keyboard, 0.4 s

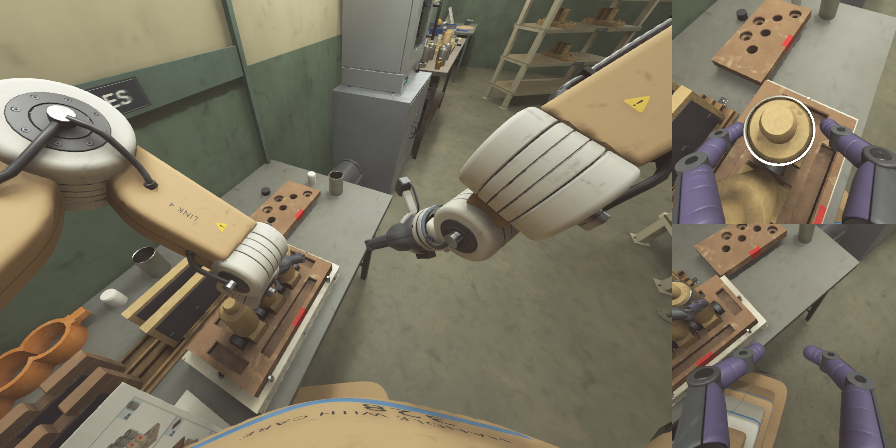R 105 359 288, -19 82 54, 94 -1 33, 40, tips 0 -28 146, 0 28 147. L -146 484 331, -5 73 68, 100 1 6, 78, tips 0 46 146, 0 -48 147. Base. Camera 688, 0 74 68, 100 0 0

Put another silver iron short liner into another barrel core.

L> a8 r58 s1 k2 q5 x2 index 0 1 0
